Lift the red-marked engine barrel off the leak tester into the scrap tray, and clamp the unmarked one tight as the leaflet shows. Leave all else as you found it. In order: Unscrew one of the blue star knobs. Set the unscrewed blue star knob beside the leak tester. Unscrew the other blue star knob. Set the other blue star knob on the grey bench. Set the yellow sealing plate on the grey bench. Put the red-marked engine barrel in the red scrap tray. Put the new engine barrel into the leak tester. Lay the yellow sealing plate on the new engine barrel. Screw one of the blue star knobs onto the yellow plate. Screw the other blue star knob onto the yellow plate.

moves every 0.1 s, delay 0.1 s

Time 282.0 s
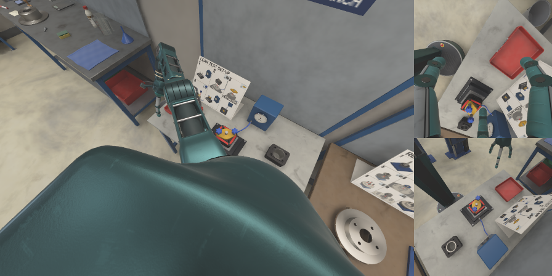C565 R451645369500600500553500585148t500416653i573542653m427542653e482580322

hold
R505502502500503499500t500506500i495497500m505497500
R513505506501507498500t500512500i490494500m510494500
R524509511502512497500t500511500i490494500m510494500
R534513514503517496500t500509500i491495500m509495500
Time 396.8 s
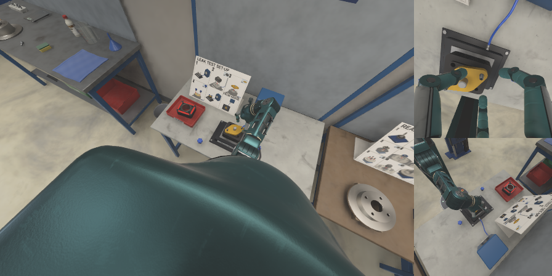C565 R560680357499600500570501428069t500457652i537521652m463521652e537624289

R533530470500548499500
R532533467500548499500
R531533467500547499500
R530532469500544499500
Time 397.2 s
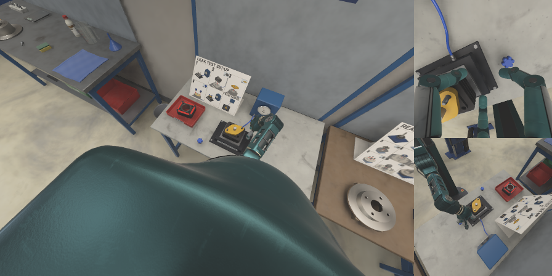C565 R578694344499600500496500400069t500457652i537521652m463521652e535633275

R525528474500537499500
R517520481499526499500
R510511488499515499500
R503505495500506499500
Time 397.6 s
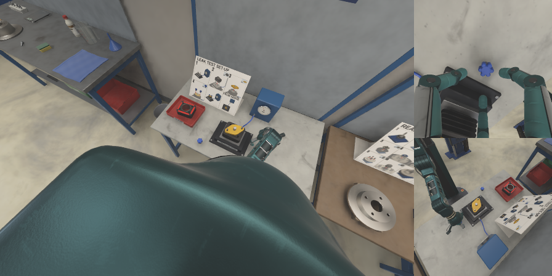C565 R587704334499600500449499414069t500457652i537521652m463521652e534635271

R500501499
R500500500499500499500
hold
hold
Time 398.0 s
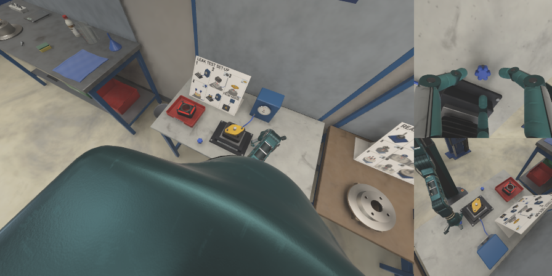C565 R588705333500600500447500415069t500457652i537521652m463521652e534635271

R500507500t500502500i498499500m502499500
R500514499500501500500t500508500i493496500m507496500
R501516499t500511500i490494500m510494500
R501517500t500511500i490494500m510494500
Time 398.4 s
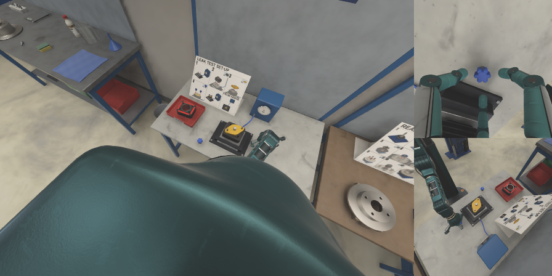C565 R588709333500600500446500416059t500463652i533519652m467519652e535634272

R500516501t500511500i491495500m510494500
R500513500t500511500i491495500m510494500
R500506500t500511500i491495500m510494500
Rt500503499i496498499m504498499
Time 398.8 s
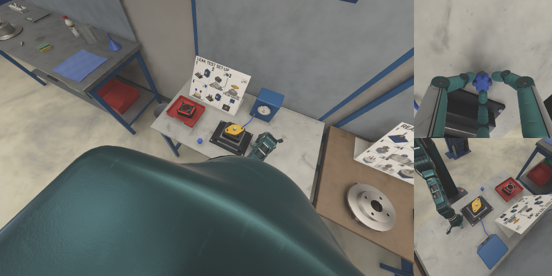C565 R588715333500600500446500416032t500477652i522513652m479512652e536633274

Rt500513493i483490490m519489489
Rt500523487i472484481m529483479
Rt500522488i474485483m528484481
hold
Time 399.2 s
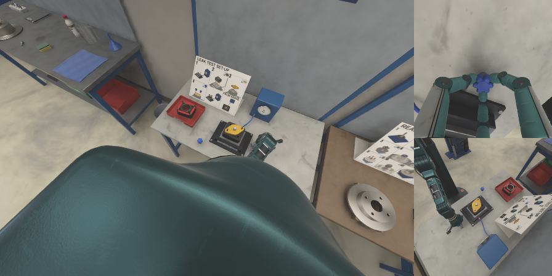C565 R588715333500600500446500416025t500479651i518511650m482511651e536633274

R500500500i476486485
R500499500
R500492500
R500485500
R500483500
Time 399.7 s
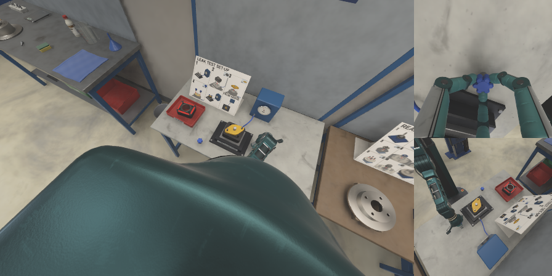C565 R588713333500600500446500416025t500479651i518511650m482511651e535634272

R500485500
R500491500
Rt500522488i474485483m528483480
R500499500t500526485i470483479m531481476
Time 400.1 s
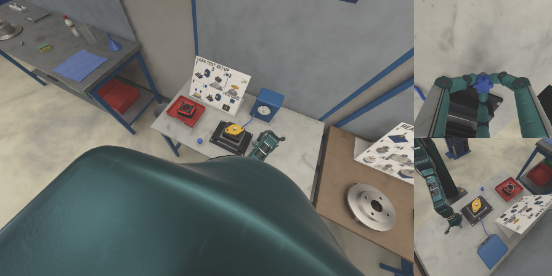C565 R588708333500600500446500416025t500479651i518511650m482511651e534634272

Rt500528482i467481475m535479472
Rt500530481i466480473m536478470
R500500500t500529482i466480474m536478471
R499499501500499500500m536478471
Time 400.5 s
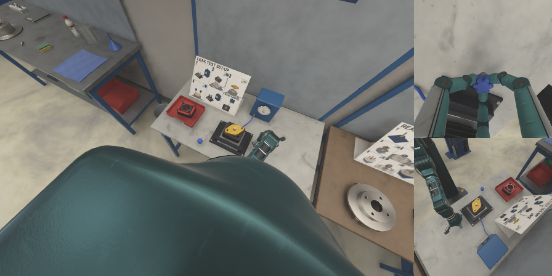C565 R588708333500600500446500416025t500480651i518510650m482510651e534634271

R496492504500493500500
R491484507500485500500
R484475511500475500500
R479466515501466500500m535478471
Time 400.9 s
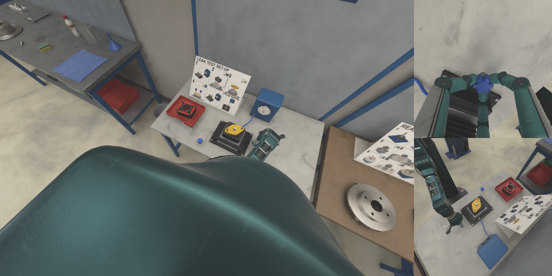C565 R585703335500600500460500408025t500480651i518510650m482510651e533635271

R476461518501461500500m535478471
R474461520500459501500m535478471
R471463523500458501500m535478471
R468467524500457501500m535478471
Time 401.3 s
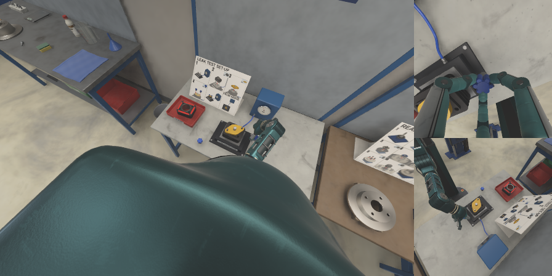C565 R574686343501600501518501402025t500480651i518510650m482510651e535632276

R467474525500459501500m535478470
R468480525500464501500m535478470
R475486519500473501500m535478470
R483491512500482501500m535478471
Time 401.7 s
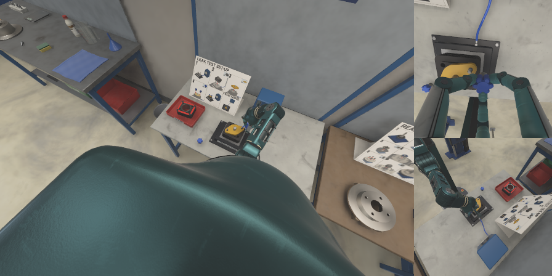C565 R560676354500600501569501428025t500480651i518510650m482510651e536626287

R491496506500491501500t500527484i469481477m533479474
Rt500522488i475485484m527482481
Rt500520489i476486485m525483482
Rm525483482
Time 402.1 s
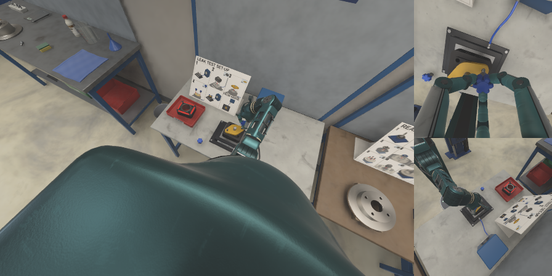C565 R557674356499600501577501437025t500479651i518510650m482510651e536625289

Ri476486485m525483482
Rm525483482
Rm525483482
Rm525482482
Rm525482482
R500504500m525482482
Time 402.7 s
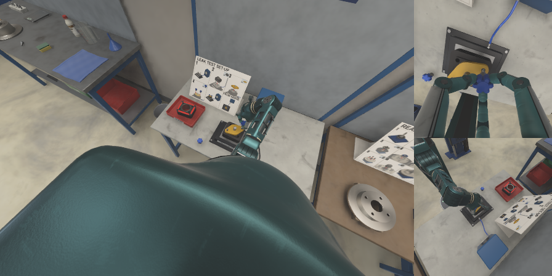C565 R557674356499600501577502436025t500479651i518510650m482510651e536625289

R501509500m525482482
R501511500m525482482
R500511500500500499500m525482482
R500511499m525482482
